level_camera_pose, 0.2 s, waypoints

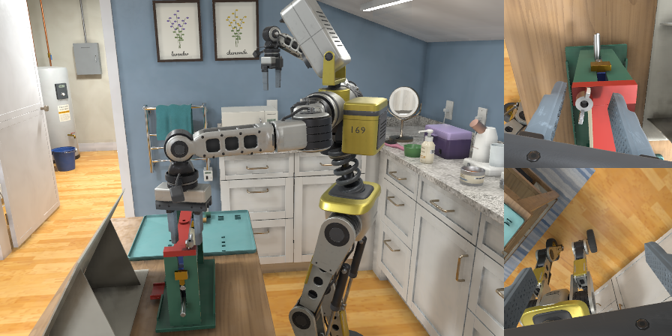R 81 153 1734, 0 100 0, 47 0 88, 110. L -153 396 811, 0 100 0, -98 0 18, 44. Base. Camera 635, -1 28 96, 100 2 0
R520538683500600500547500588110 L462599453500600500402500518044 B500500500

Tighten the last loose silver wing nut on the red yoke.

L462599453500600500402500518050
